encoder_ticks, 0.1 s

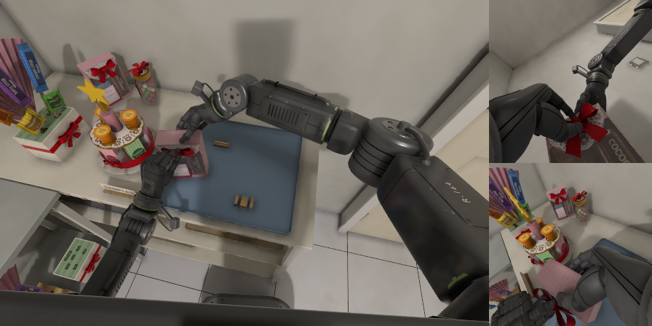R joints 69 6 -81 69 89 -47 54, 506 185 169, -54 59 -60, 84 40 -36, 42, tips 14 19 104, 18 73 105, 4 74 105, -10 73 102, -23 68 92. L joints -16 19 -7 99 2 45 17, 462 194 149, 93 -36 -7, -6 3 -100, 1, tips 15 -29 104, 13 -49 106, 6 -37 56, -8 -35 50, -18 -34 45. Torso joints 772. Base. Head 3 56. Camera 124 5 630, 56 3 -83, 6 -100 0
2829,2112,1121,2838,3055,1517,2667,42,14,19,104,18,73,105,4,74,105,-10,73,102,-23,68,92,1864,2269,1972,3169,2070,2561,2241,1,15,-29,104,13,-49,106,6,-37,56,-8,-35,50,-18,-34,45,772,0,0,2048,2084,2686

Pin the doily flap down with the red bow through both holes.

2826,2111,1120,2841,3060,1512,2667,26,13,21,103,18,65,105,3,66,105,-11,72,102,-23,67,92,1871,2266,1971,3163,2070,2562,2239,0,13,-35,103,14,-42,103,5,-37,56,-8,-35,49,-18,-34,45,772,0,0,2048,2084,2686
